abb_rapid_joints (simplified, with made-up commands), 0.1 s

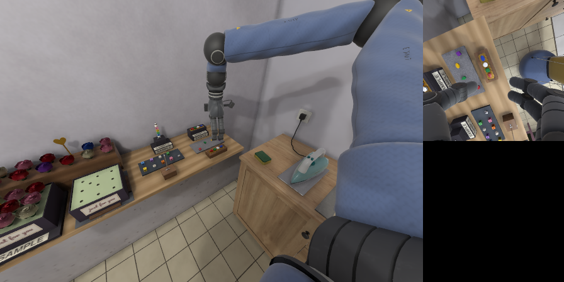R joints 134 47 -123 118 -77 25 -10, 660 -294 150, 0 1 -100, -97 25 0, 60, tips 0 -42 168, 15 40 169, -15 40 169. Torso joints 619. Camera 135 -43 530, 74 -33 -59, -41 -91 0
MoveAbsJ [133.6,46.8,-123.0,118.3,-76.8,25.1,-9.6], v10, fine, tool0;
g_MoveTo 60.1;
Set_thumb [0.0,-42.4,167.7];
Set_index [15.2,40.2,168.7];
Set_middle [-15.2,40.2,168.8];
Set_torso [619.3];

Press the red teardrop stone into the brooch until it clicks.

MoveAbsJ [138.5,45.5,-127.3,117.0,-75.4,28.3,-11.3], v200, fine, tool0;
g_MoveTo 60.3;
Set_thumb [0.0,-42.2,167.3];
Set_index [15.2,40.5,168.8];
Set_middle [-15.2,40.3,168.8];
